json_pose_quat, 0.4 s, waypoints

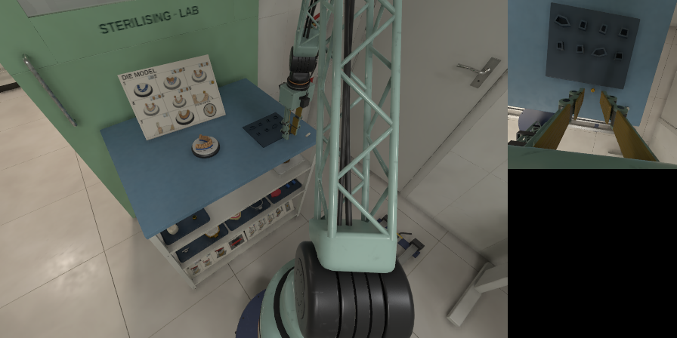R 613 -454 50, 0 1 -100, 3 -100 -1, 42. Base. Camera 43 165 761, 52 -37 -77, -58 -81 0
{"arm": {"position": [0.613, -0.454, 0.050], "rotation": [0.005, -1.000, -0.013, 0.001], "gripper": 0.042}, "base": [0.000, 0.000, 0.000]}

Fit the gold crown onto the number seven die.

{"arm": {"position": [0.613, -0.454, 0.047], "rotation": [0.000, -1.000, -0.013, -0.001]}}
